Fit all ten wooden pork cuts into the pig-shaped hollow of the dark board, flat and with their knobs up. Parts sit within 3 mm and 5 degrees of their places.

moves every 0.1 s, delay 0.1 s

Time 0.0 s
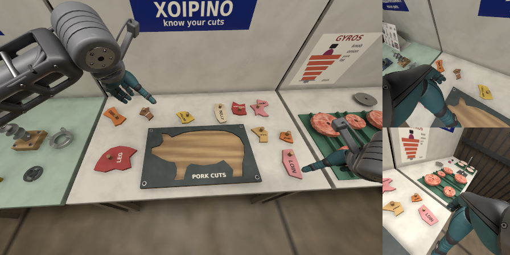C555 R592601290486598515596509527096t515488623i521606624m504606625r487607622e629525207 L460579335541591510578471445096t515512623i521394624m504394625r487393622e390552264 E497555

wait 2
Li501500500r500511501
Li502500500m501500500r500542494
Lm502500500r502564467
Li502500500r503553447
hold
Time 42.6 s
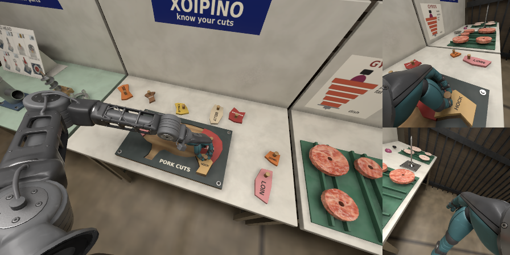C555 R606600201501598520586509450096t515488623i521606624m504606625r487607622e572524118 L516645312519591464413499451009t515466624i524442625m506442625r490457556e396582321 E543555

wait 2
L500500500
hold
L500502500
L501503501500501500500
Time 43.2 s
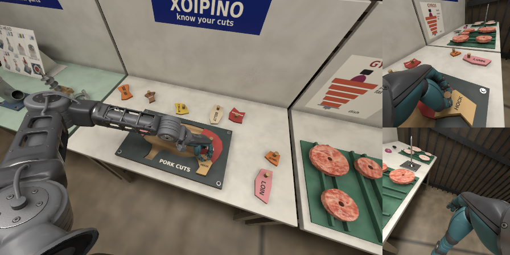C555 R606600201501598520586509450096t515488623i521606624m504606625r487607622e572524118 L516646311519591464413499451009t515466624i524442625m506442625r490457556e396583321 E543555

L501503500
L500503500
L500506500
L500508500
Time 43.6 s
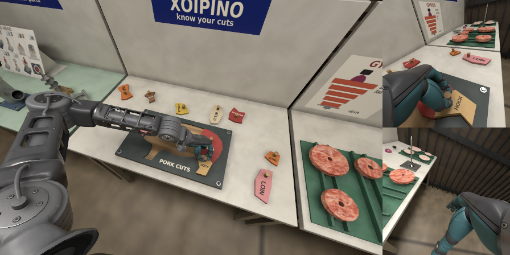C555 R606600201501598520586509450096t515488623i521606624m504606625r487607622e572524118 L516647312519591464412499452009t515466624i524442625m506442625r490457556e397583322 E543555

L500507500
L500505500
L500503500
L500502500
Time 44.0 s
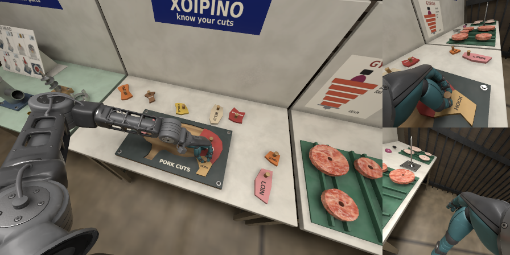C555 R606600201501598520586509450096t515488623i521606624m504606625r487607622e572524118 L516650311519591464412499452009t515466624i524442625m506442625r490457556e397584322 E543555

hold
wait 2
Lt501494498i499503499m500503499
L500499501t500501500i500501500m500501500
Lt500502500i500498500m500498500
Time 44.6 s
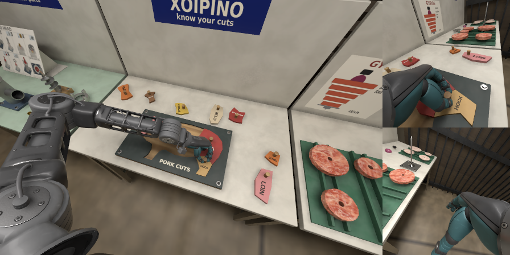C555 R606600201501598520586509450096t515488623i521606624m504606625r487607622e572524118 L516650311519591464412499452009t515467624i524442625m506442625r490457556e397584322 E543555

L500497500t500504500i500496500m500495500
L501491500t500510500i501488500m500488500r500501502
L503483500500501500500t500517500i500482500m500482500r500501505
L510473499500503500500t500513500i499485500r500503506e506491505
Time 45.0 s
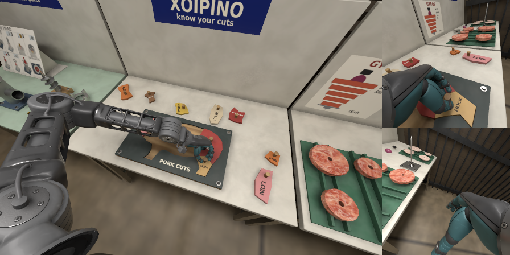C555 R606600201501598520586509450096t515488623i521606624m504606625r487607622e572524118 L517646312519591464412499453031t515477625i525431626m506431625r490458558e397583322 E543555

L520467497500505500500t500507500i499492500r500502506e516494509
L537467496500508500500r500501505e533501515
L551473494499511500500m501500500e550508518
L560483493499513499500e562509517
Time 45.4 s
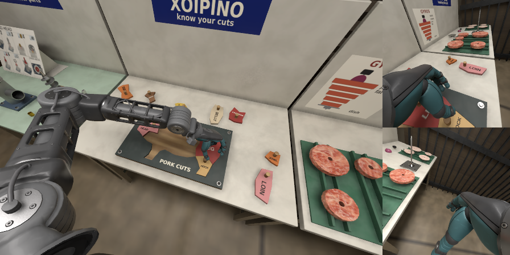C555 R606600201501598520586509450096t515488623i521606624m504606625r487607622e572524118 L528635310515591462408499460046t515484624i524423625m506423625r490460564e404582325 E543555

L563492493500514499500r500500501e566508513
L563501493500514499500
L564506493500514499500
L563512493500514499500
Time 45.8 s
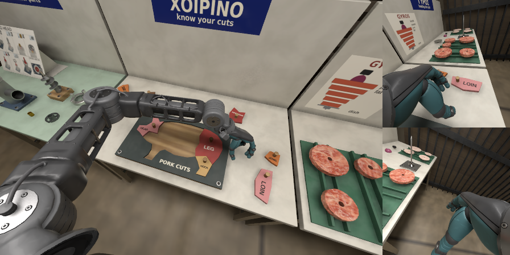C555 R606600201501598520586509450096t515488623i521606624m504606625r487607622e572524118 L553632307508591459402499480046t515484624i524423625m507423625r490460566e432586331 E543555

L560517492500513500500
L550521494500511500500
L538522495500508499500
L524521498500505499500
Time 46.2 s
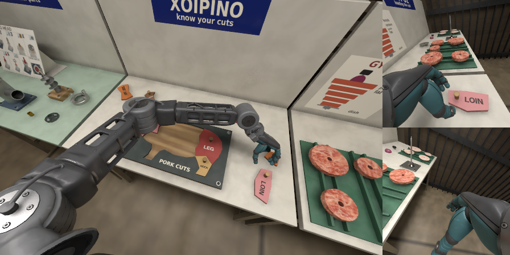C555 R606600201501598520586509449096t515488623i521606624m504606625r487607622e572524118 L576639304500590457400499499046t515484624i524423625m507423625r490460566e460592326 E543555

L513517499
L505510501
L501504501
hold
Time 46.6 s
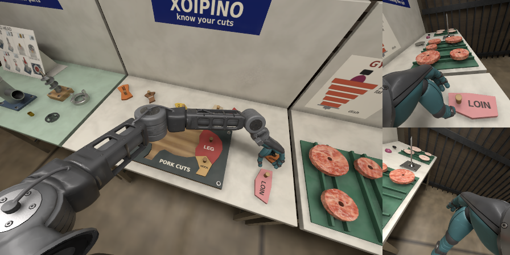C555 R606600201501598520586509450096t515488623i521606624m504606625r487607622e572524118 L582645304499590457400500502046t515484624i524423625m507423625r490460566e468596321 E543555

hold
L500505495t500495500i500505500m500504501
L499511489500501500500e500502499
L499515486t500495500i500506500m500505500
L500515487t500495500i500506500m500506500
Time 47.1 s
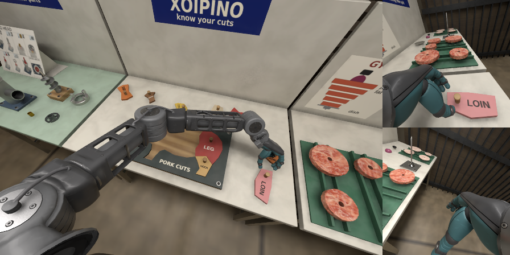C555 R606600201501598520586509450096t515488623i521606624m504606625r487607622e572524118 L581648301499590457400500502038t515480625i524427625m507426626r490460566e468597321 E543555

L500513489t500496500i500506500m500506500
L500510491t500496500i500506500m500505500
Lt500495500i500506500m500506500
L500502498t500495500i500506500m500506500
